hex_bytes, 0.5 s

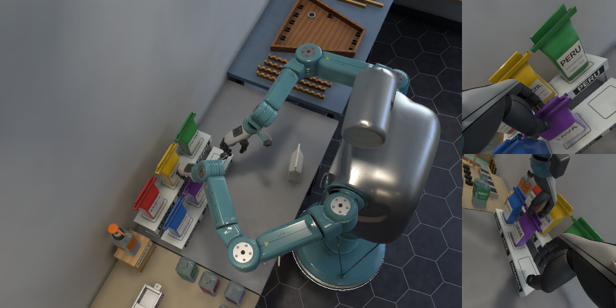R -73 1438 740, -2 100 -6, -99 -3 -11, 28, tips 15 26 124, 21 69 126, 5 68 125. L -228 1433 633, 0 100 1, 90 0 -44, 23, tips 14 -28 125, 21 -66 125, 5 -66 125. Base. Camera 1641, -6 89 45, 100 6 0

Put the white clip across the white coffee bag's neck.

800800800800800800B678008008008008008008008008008018005DD800800800B5A800800800800800800800800800800800800
